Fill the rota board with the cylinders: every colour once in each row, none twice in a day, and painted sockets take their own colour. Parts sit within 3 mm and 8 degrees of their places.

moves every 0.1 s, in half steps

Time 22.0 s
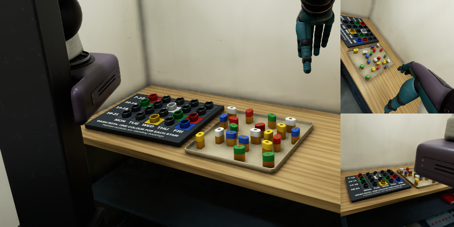C523 R567574491500600500522500598096t515488623i521606624m504606625r487607622l472604602e491475472

R498498501
hold
Ri501500500r500489501l500498501
Ri502500500m501500500r500458494l502476507
Ri502500500m502500500r502437467l506446496
Rm502500500r503450448l507439468
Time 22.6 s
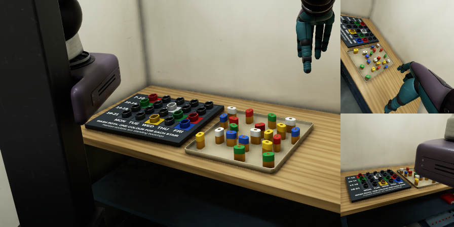C523 R567574491500600500521500598096t515488623i523605624m505606625r488562613l474576609e491475472

Rr502477457l505462455
Rl501489465
Rl500500486
Rt500501500i501499500m500499500r500501495l500501494
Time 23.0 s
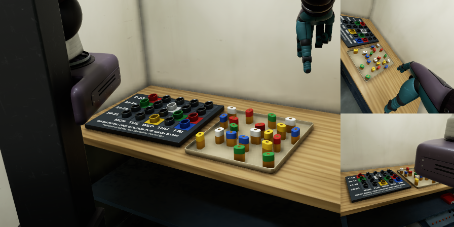C523 R567574491500600500521500598096t515488623i523606624m506606625r490539570l478538563e491475472

R496506512500502500500t500512501i500485501m500488500
R492516529500504500500i500485501
R489530554500512500500t500514501i500487500m500488500
R486542580500524500500t500512500i500489500m500488500
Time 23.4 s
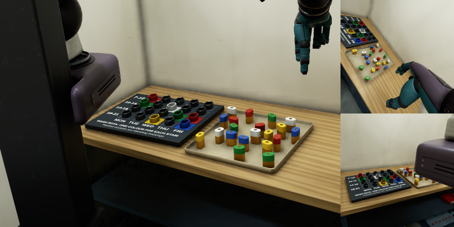C523 R566576495500600500524500597077t515500624i523590625m506594625r490540566l478539560e491475474

R484552598500534500500t500513500i500488500m500488500
R481558609499540498500t500513500i500488500m500488500
R480560612499542498500t500512500i500488500m500488500
R480560612499542498500t500510500i500490500m500488500
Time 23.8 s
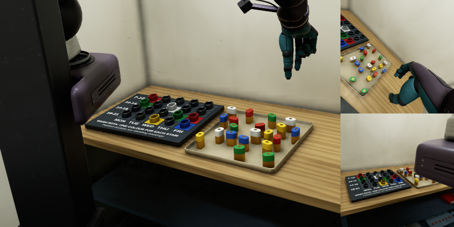C523 R564586513500600500545500589046t515516624i523575625m506579625r490540566l478539560e491474480

R481560609500542500500t500509500i500495500m500493500
R482558606500540500500t500502500i500497500m500495500
R483552596502534499500t500503500m500497500
R485544581499528498500t500502499i500497499m500497499r500500499l501500499
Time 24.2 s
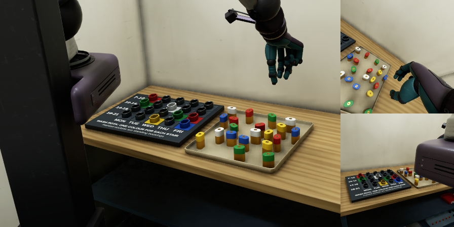C523 R561595530499600500563501578032t515523625i523569625m506571625r490540566l478539560e495476486

R487534562499518498500t501508498i500495499m500496498r500500497l501500497
R489526547499510498500t500502500i500499500m500499500r500500499l500500499
R492518533t500505499i500498500m500498500r500500499l500500499
R495512522t499497501i500503501m500502501r500500502l500500502
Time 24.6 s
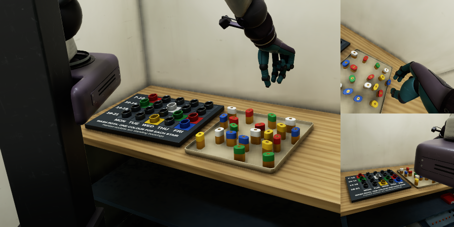C523 R559602541500600499571500570024t515528624i523566625m506568625r490540565l478539558e499480488

R497506514
hold
hold
hold
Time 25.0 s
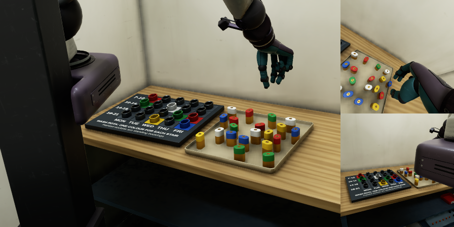C523 R559603543500600500571500570029t515525624i523569626m506569625r490540566l479539560e500481488

hold
hold
hold
R496496498
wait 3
R498500501m500499500
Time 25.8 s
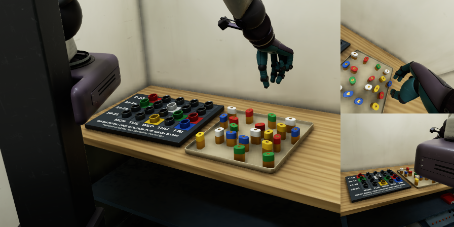C523 R559603543500600500571500570029t515525624i523569626m506569625r490540566l479539560e500481488

R507514512500498500500
R520532525500496500500
R538556545500488500500
R550574561502480499500
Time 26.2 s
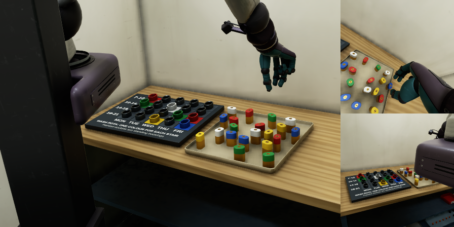C523 R562607547500600500569500572028t515525624i523569626m506568625r490540566l479539560e504486492

R557586568502476499500e556594571
R558590570502474499500e550602580
R552582564500478500500e540598574
R543570553500484500500e529588557
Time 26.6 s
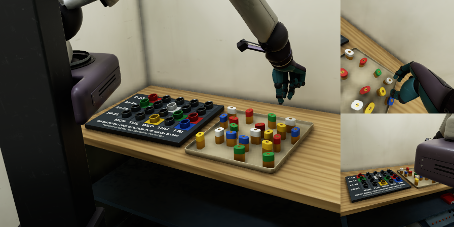C523 R573623559500600500558500582028t515525624i523569626m506568625r490540566l479539560e512502505

R531554537e520570539
R520542525e514554526
R510530512e509536514
R505520504e507524503
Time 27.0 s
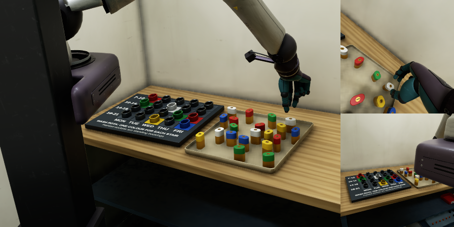C523 R577632564499600500555500584028t515525624i523569626m506568625r490540566l479539560e515513511

R500510500e504514500
Re502506499
hold
hold
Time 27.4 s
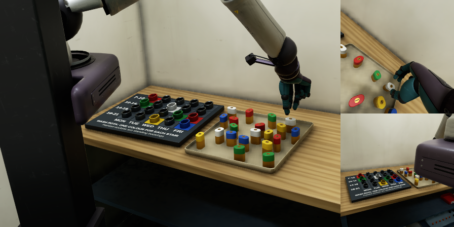C523 R578633565499600500555500584028t515525624i523569626m506568625r490540566l479539560e516514511

hold
R496512498
R496526498501502497500
R498536497
